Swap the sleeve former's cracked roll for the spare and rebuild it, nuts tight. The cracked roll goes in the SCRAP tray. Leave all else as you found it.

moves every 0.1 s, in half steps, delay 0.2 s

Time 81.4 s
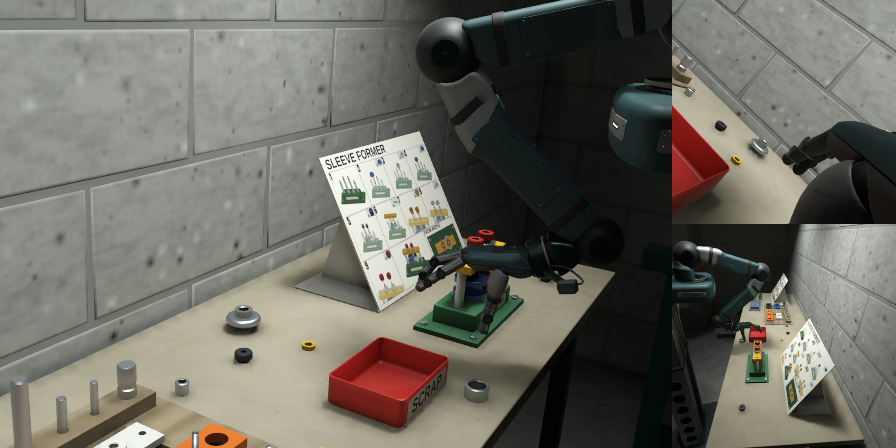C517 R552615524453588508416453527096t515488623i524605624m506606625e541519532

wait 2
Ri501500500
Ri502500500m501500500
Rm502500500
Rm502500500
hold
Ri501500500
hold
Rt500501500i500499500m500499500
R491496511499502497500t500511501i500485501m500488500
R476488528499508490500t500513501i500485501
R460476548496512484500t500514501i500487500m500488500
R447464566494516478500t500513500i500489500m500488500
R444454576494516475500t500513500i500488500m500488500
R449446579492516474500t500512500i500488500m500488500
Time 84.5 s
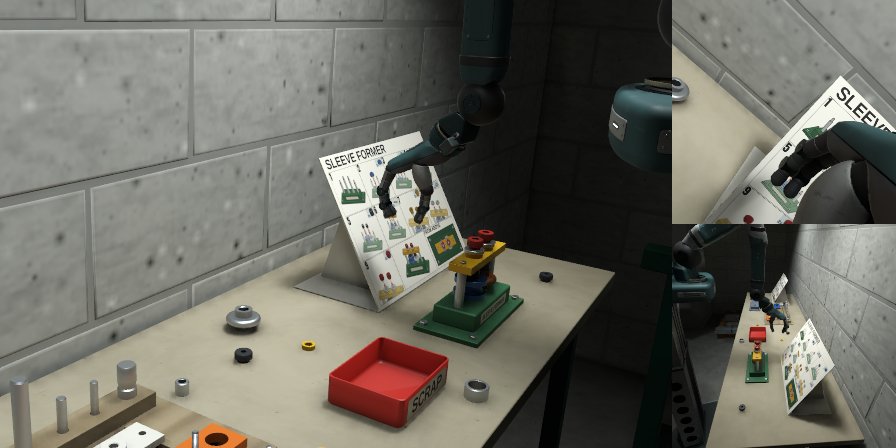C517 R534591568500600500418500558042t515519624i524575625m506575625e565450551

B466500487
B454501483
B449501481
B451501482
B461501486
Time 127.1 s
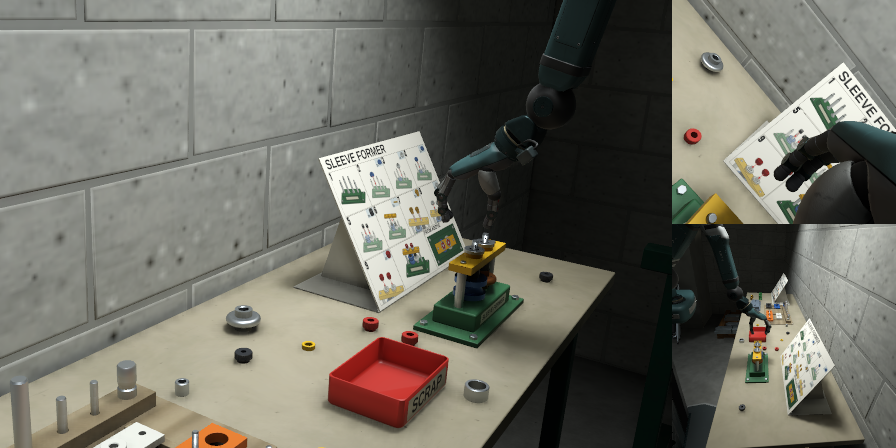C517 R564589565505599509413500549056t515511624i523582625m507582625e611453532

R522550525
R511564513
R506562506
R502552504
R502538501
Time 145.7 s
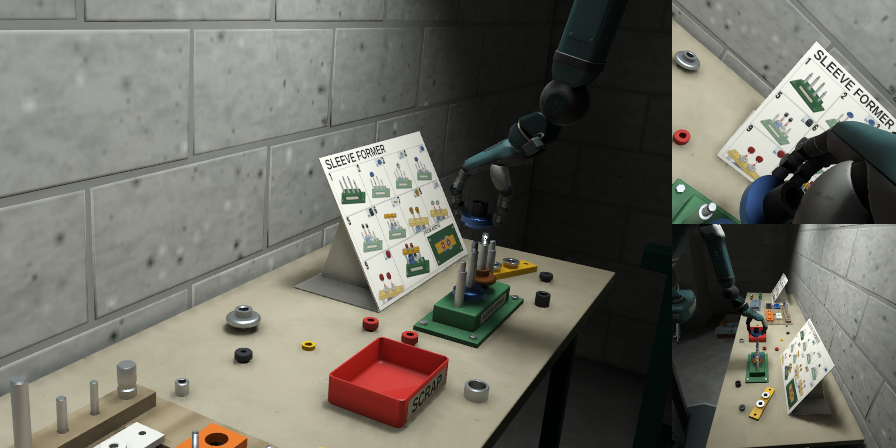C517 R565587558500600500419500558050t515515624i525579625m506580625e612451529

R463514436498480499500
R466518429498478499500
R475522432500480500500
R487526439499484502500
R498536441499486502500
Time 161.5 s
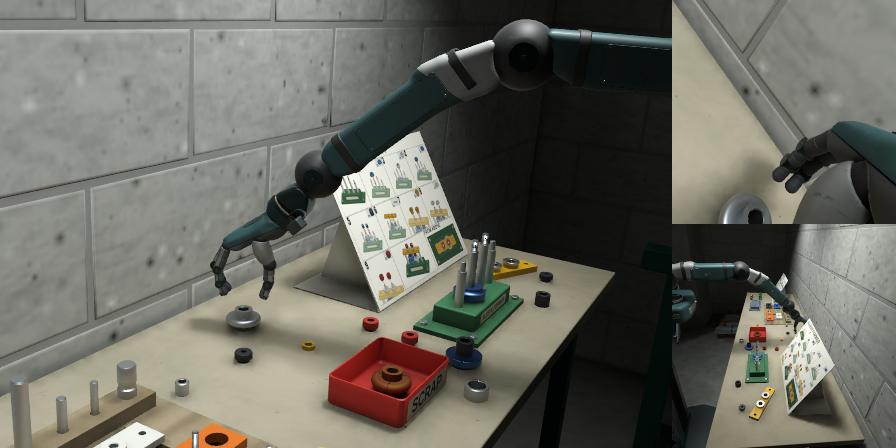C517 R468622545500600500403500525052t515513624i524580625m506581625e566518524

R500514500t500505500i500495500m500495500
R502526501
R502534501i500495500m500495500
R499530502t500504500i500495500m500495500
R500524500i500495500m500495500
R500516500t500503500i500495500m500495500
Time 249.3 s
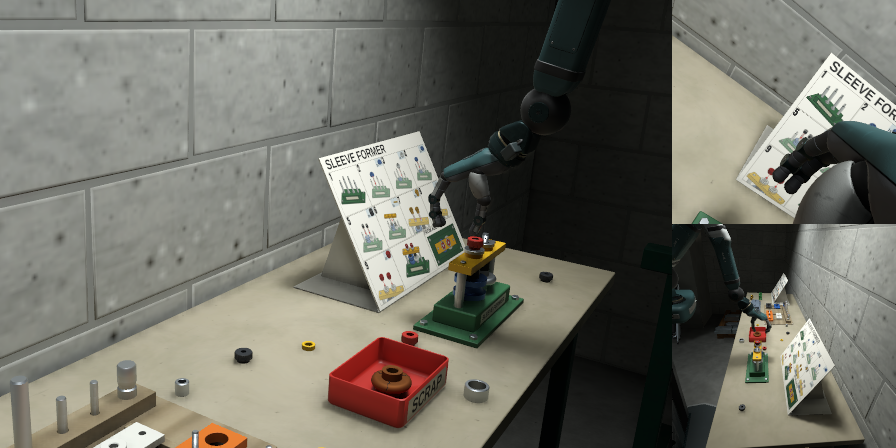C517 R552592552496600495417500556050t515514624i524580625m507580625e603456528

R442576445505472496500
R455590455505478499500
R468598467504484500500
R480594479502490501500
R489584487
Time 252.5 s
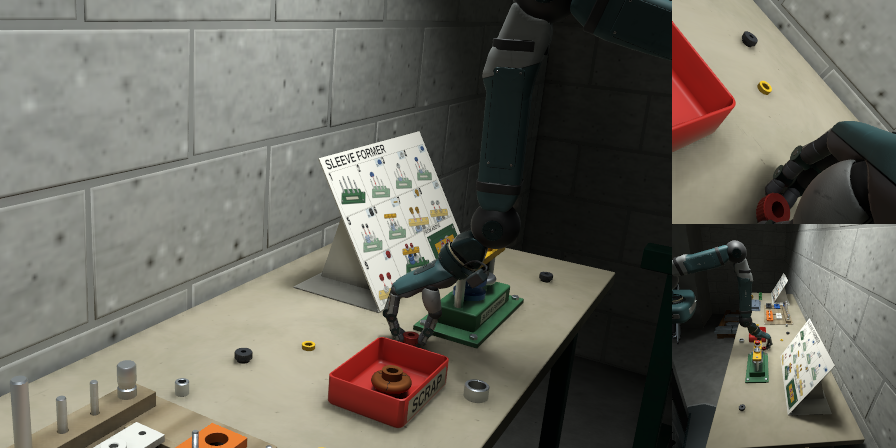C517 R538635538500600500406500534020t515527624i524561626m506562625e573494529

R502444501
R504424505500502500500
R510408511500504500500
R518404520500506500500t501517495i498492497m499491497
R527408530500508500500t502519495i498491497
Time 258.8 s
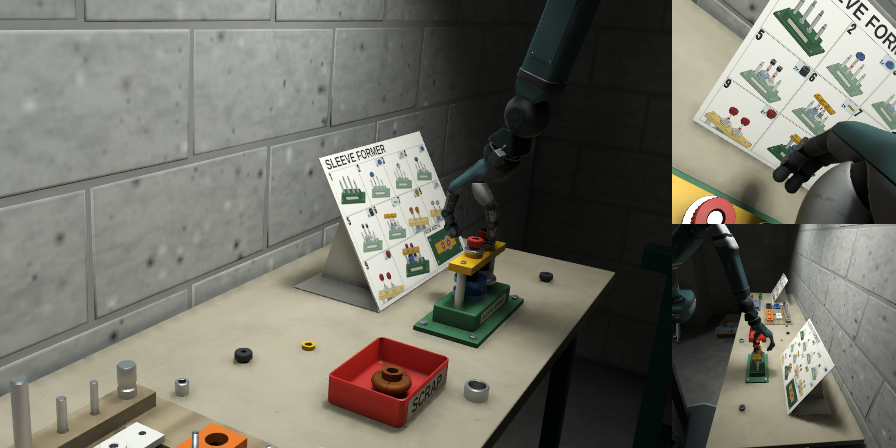C517 R564601580513598488430518569060t516505624i524580625m507580625e605463545

R529500545500512500500t496509500
R548502517500510500500t492506500
R550502486500506500500t490500500
R530502457500498500500t492496500
R503502444500490500500t496492501
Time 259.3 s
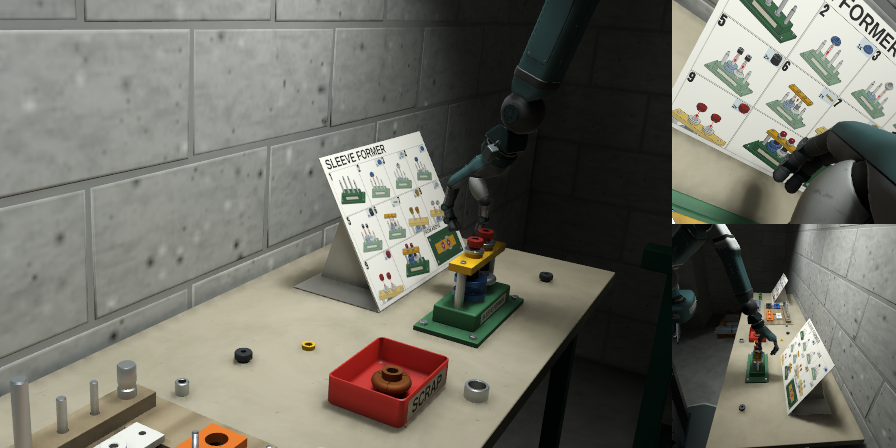C517 R570601587511598486436518574043t516522624i524580625m507580625e609464548

R470502457500486500500t501491501
R450500482500488500500t508494501
R450500517t509500500
R467500543502502501500t507506500
R501500554501510503500t502509500
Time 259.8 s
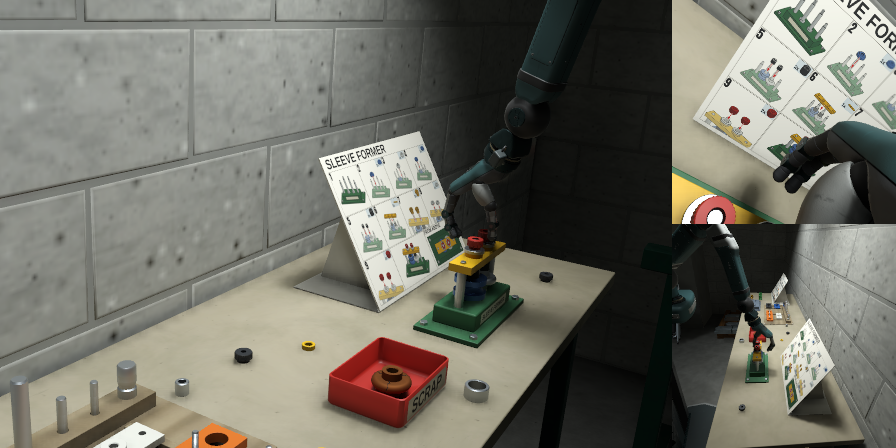C517 R564602580513598488430518569061t515504624i524580625m507580625e605464545

R530500548500514500500t496510500
R552502519500510500500t493507500
R553502485500506500500t490501500
R528502456500498500500t492497500
R498502445500490500500t495493501
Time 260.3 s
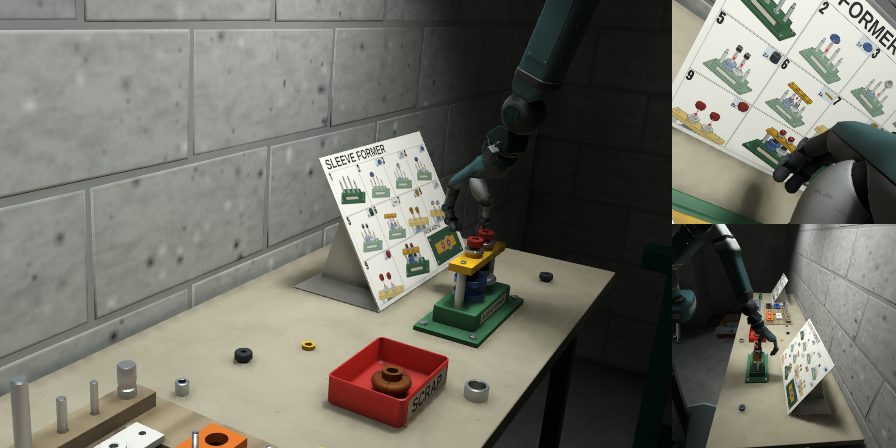C517 R570602587511598487436517575044t517522624i524580625m507580625e609464548

R467500457500486500500t499492501
R450500482500488500500t506495501
R450500517t509500501
R466500542500502500500t509507501
R499498557501510503500t504513500
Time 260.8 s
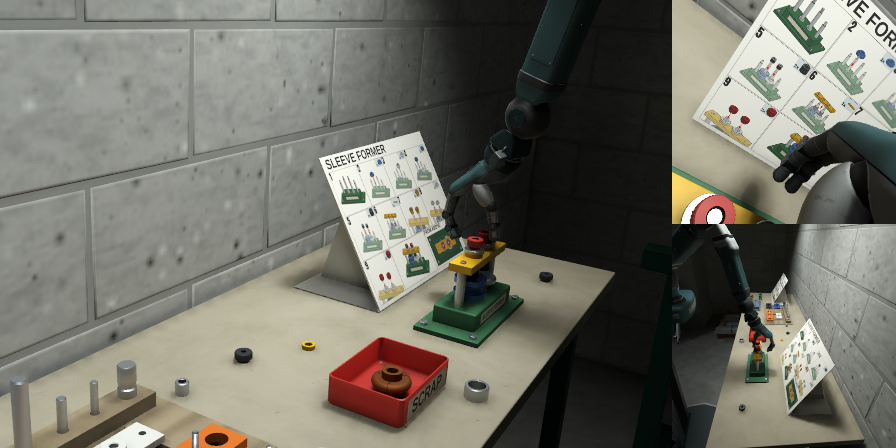C517 R565602580513598488430518569064t513502624i524580625m507580625e605464545

R532498556502514501500t497518500
R556500526502512501500t493517500
R559500495500506500500t483517501
R529502466500496500500t473509502
R493504449501484498500t464500504
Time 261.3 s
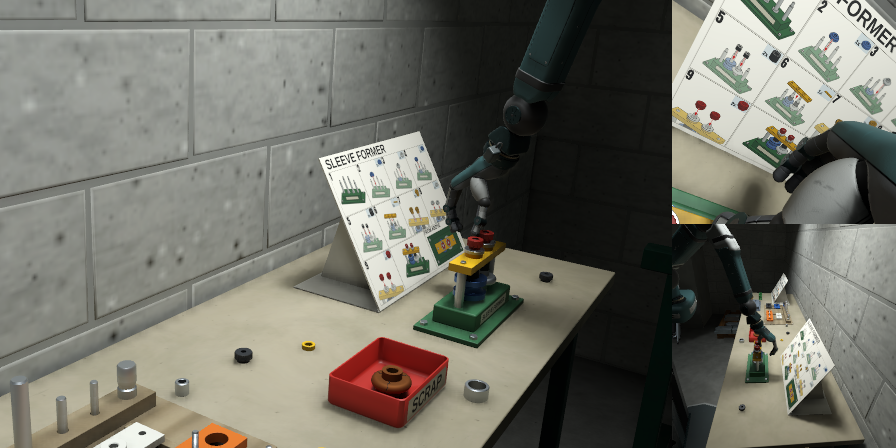C517 R571602587510599486438517576045t549521620i524580625m507580625e609463549

R466506452501480498500t462492504
R456508469501482498500t465485503
R460508502t471480502
R473506530500498500500t470482498
R505504547500506500500t473486497
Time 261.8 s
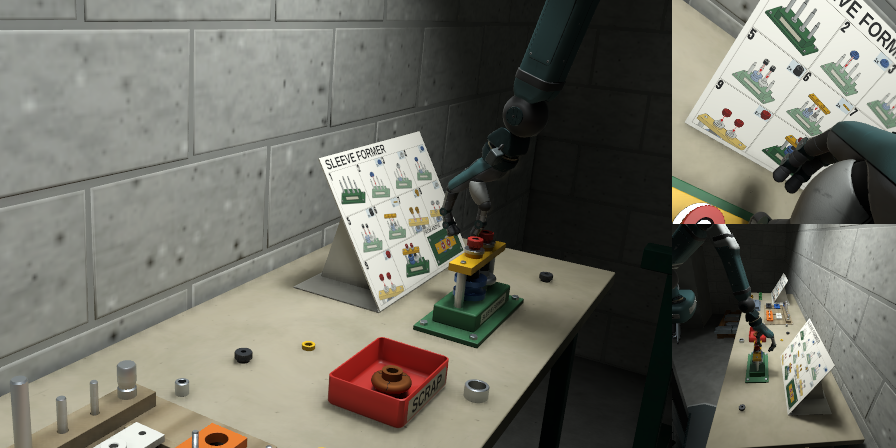C517 R565601580512599488431517570040t520526623i524580625m507580625e606463545

R538502546500512500500t474489496
R557500518502512501500t499493500
R554498483t516502503
R521500457500496500500t519505503
R488500449500490500500t515505502
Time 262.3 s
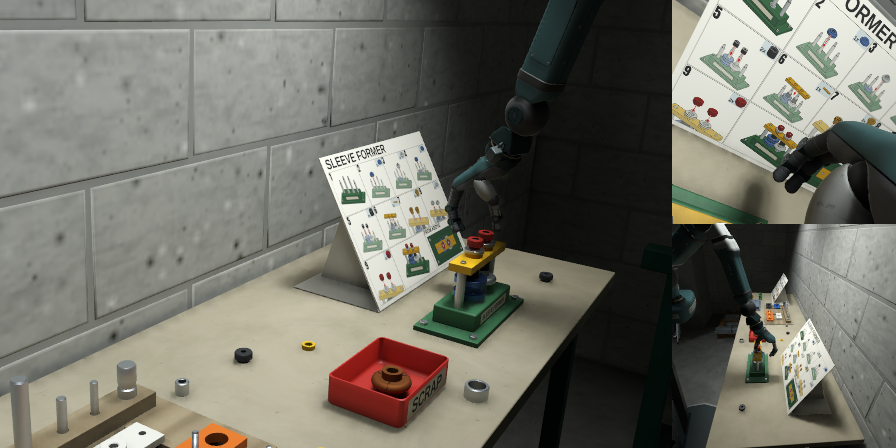C517 R572602587511599487436517575057t500509622i524580625m507580625e609464549

R487500460500490500500
R501500475
R506500490t503502500
R504500498
hold
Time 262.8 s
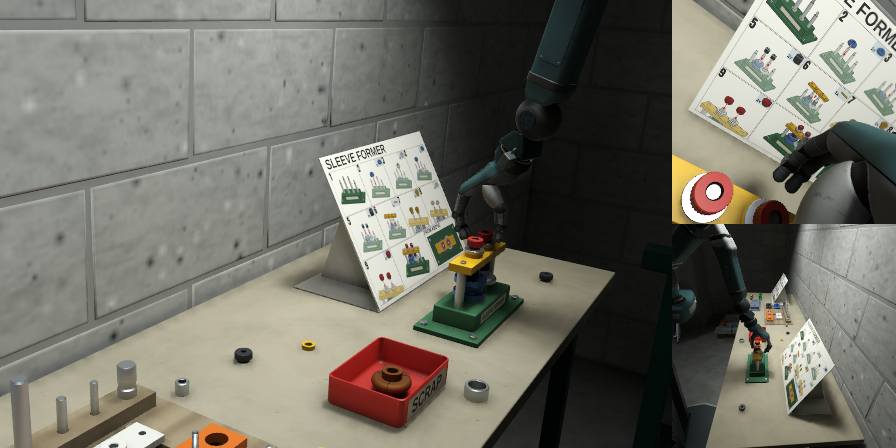C517 R572602578512599488432517572052t515513624i524580625m507580625e608462546

hold
R502498497507490500500t500505500i500495500m500495500
R504496493515480502500
R504494489521476503500i500495500m500495500
R504494489522476502500t500504500i500496500m500495500
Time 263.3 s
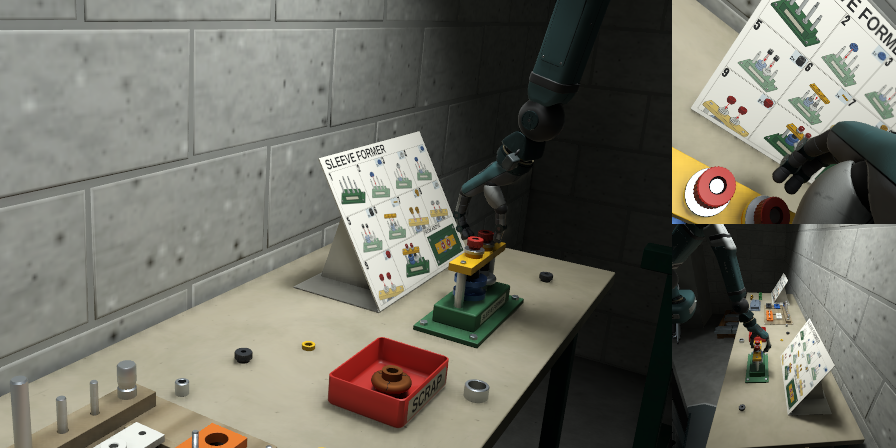C517 R572602578512599494427513568045t515517624i524577625m507577625e608462545

R504496489522476502500i500496500m500495500
R503498490521478501500t500503500i500496500m500495500
R503500495513486501500t500503500i500496500m500495500
R501500498t500504500i500496500m500495500
Ri500496500m500495500
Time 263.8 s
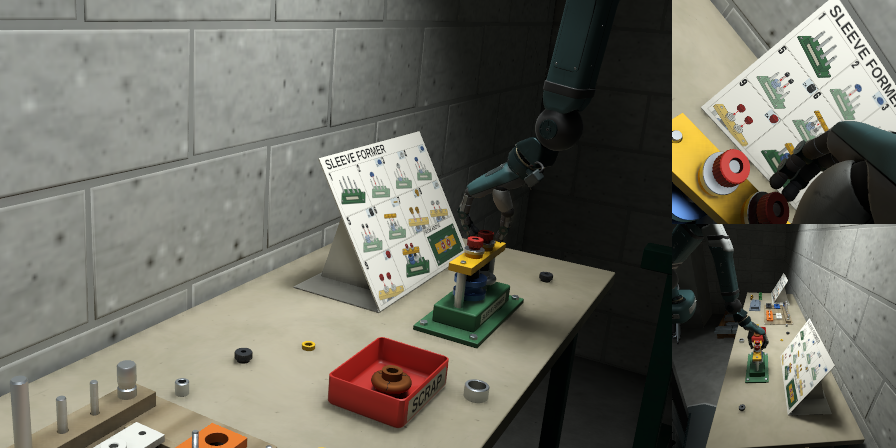C517 R573601576510599513416501554035t516521624i524571625m507570625e607461544

Rt499504500i500496500m500495500
Rt499504500i500496500m500495500
Rt500504500i500496500m500501500
Rt500499500i500496500m500501500
Rt500504499i500499500m500496499
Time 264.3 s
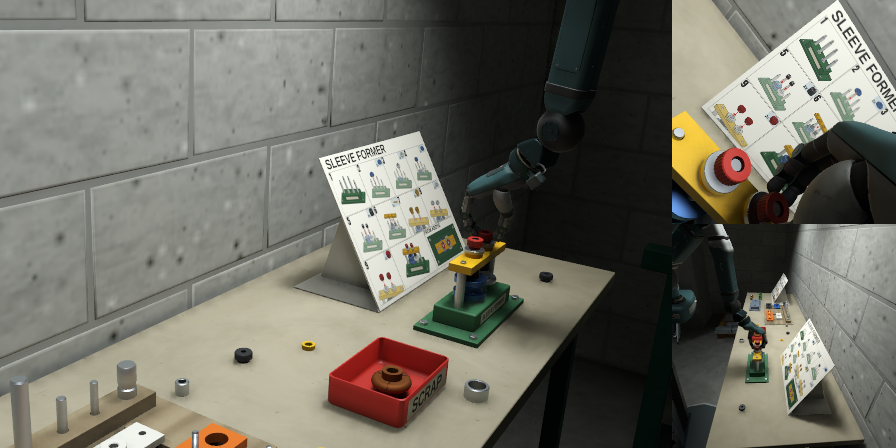C517 R573600576509599514416500554024t515526624i524565625m507565626e607461544

Rt501511498i499496499m499493498
R501500498499502502500
R502500501495510504500t501512497i499494498m500493497
R501500503489520507500t501512497
R502500504487524511500
R503500502487526511500t503513496m499492497
R503500502487526511500t503514496i499494498
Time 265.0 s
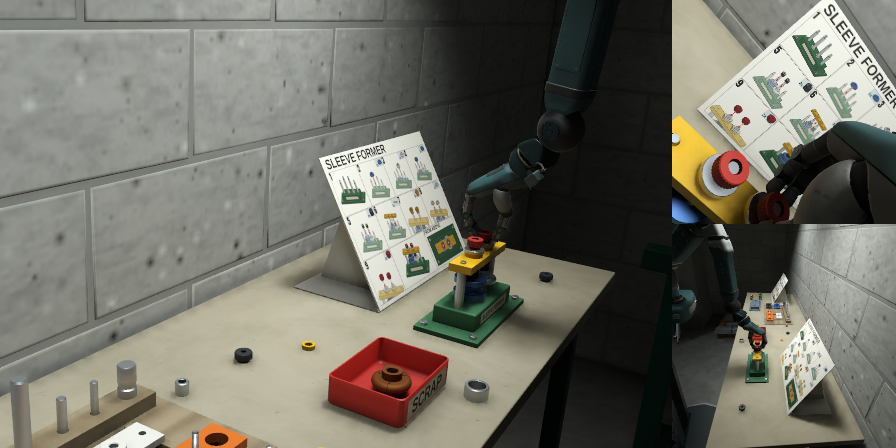C517 R573601576507599508421500561021t514528624i524563625m507564625e608461544

R503500502487526513500t504516495i499493498m499490496
R505500503489526514500t505518495m499489496
R505500503489526514500i499493498
R503500502489526514500
R503500502490524513500t507517495
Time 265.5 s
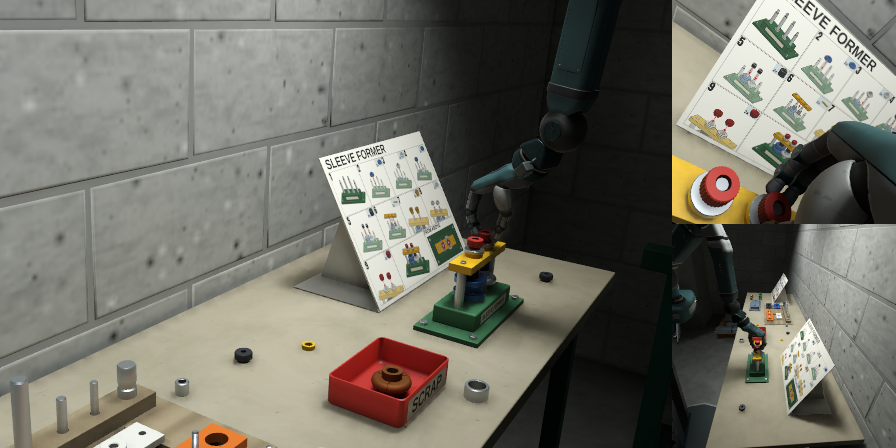C517 R573601576496600497437500578020t512529624i524563625m506564625e608462546

R503500502493514508500
R502500501498506503500
R502500501
hold
Rt507513497i498495498m500491497
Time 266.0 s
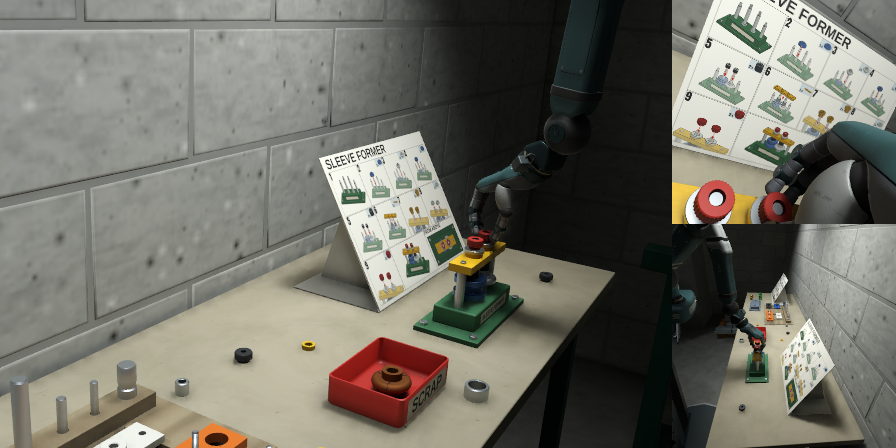C517 R573601576487599492448500585019t511529624i524562625m506564625e608462546

Rt502504499i499498499m500497499
R502502501t500499500i500501500m500501500
Rt500497500i500503500m500503500
R502498501t500495500i500505500m500505500
R502482501t502483500i501518500m500517499
R502462501t503482500i500521500m500519499
R500438500i500515500m500513500
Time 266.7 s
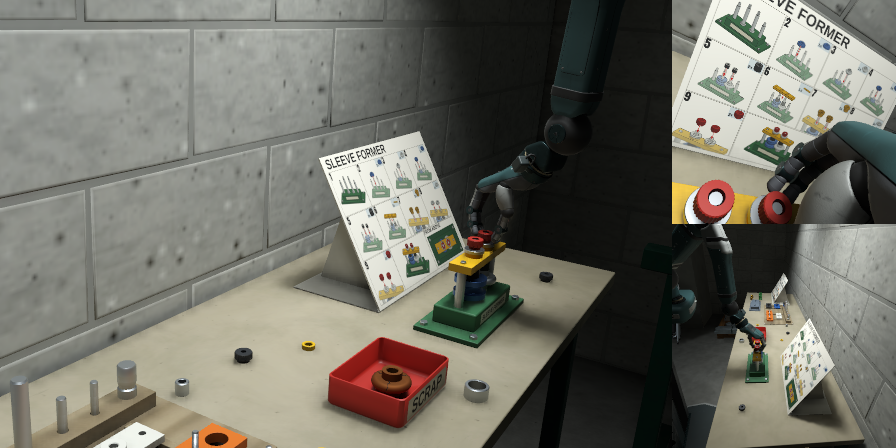C517 R573599577487599492448500586035t511522624i524571625m506572625e609461546

R500418500501498498500t502494500i499506500
R501404498502496497500
R498400499503492495500
R498410499504488493500
R497424498506482490500
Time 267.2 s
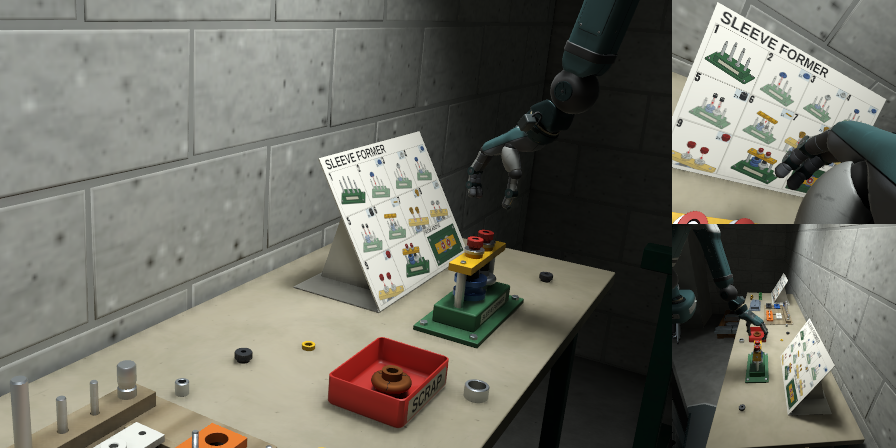C517 R573578577489599493446500584063t514508624i524586625m506585625e623447530

R497446498508476486500
R496466500511474486500
R496484500508482491500
R498496499502494497500
hold
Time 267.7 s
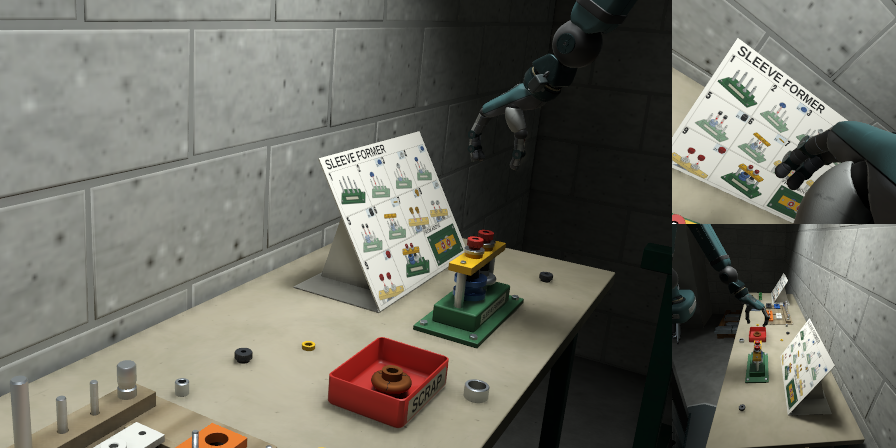C517 R573565577500600500431500573063t514508624i524586625m506585625e632442520

hold
hold
hold
hold
hold
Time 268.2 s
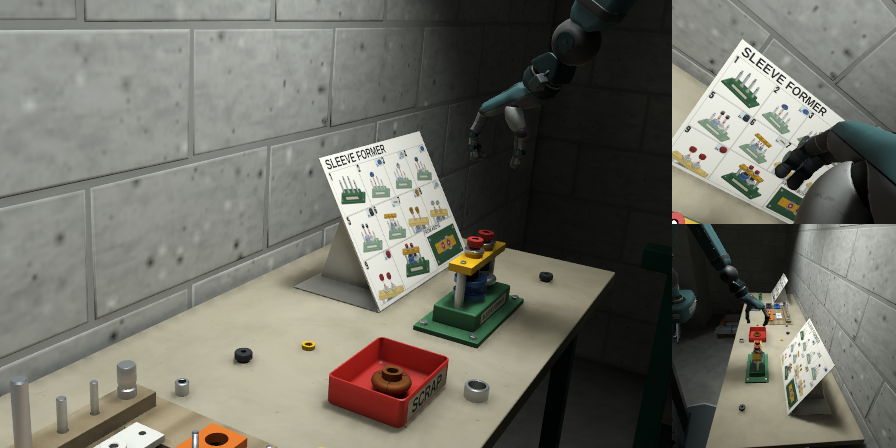C517 R573566576500600500431500573063t514508624i524586625m506585625e632442520

hold
hold
hold
hold
hold
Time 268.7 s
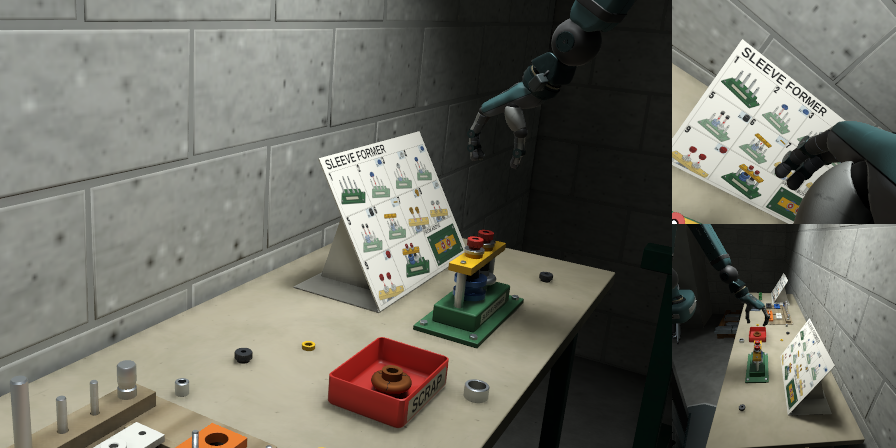C517 R573566576500600500431500573063t514508624i524586625m506585625e632442520

done
